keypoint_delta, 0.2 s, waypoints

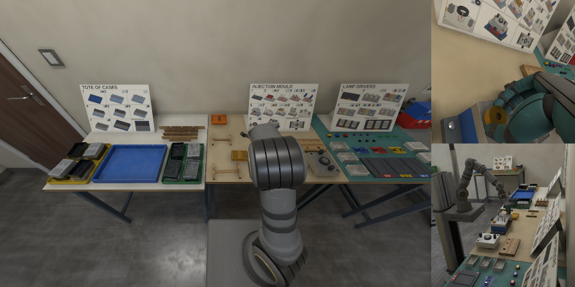R 236 580 475, -2 100 0, 79 1 62, 19, tips 12 24 104, 20 56 105, 5 55 105. Base. Head 0 48. Camera 675, 0 74 67, 100 0 0

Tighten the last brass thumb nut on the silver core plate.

R498499502511501522498500475t503518494i499492498m500491496 B500500500 E501501
